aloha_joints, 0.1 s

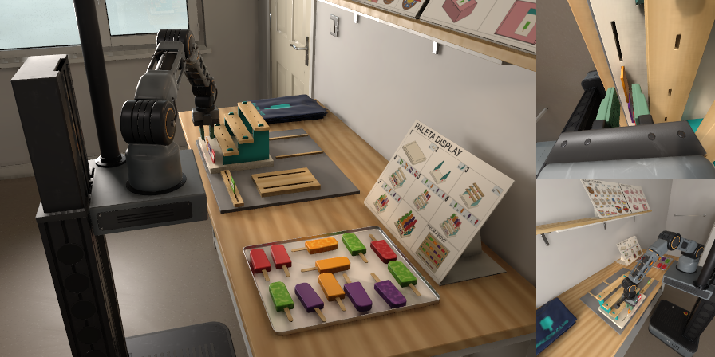R joints -69 59 74 0 48 158, 262 520 87, 0 0 -100, 100 1 0, 22. Torso joints 579. Base. Camera 67 -1210 775, 21 87 -45, 97 -25 -1
[-1.199, 1.024, 1.285, 0.004, 0.836, 2.759, 0.23, 0.579, 0.000, 0.000, 0.000]

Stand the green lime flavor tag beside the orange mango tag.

[-1.184, 0.937, 1.384, 0.004, 0.825, 2.745, 0.23, 0.579, 0.000, 0.000, 0.000]
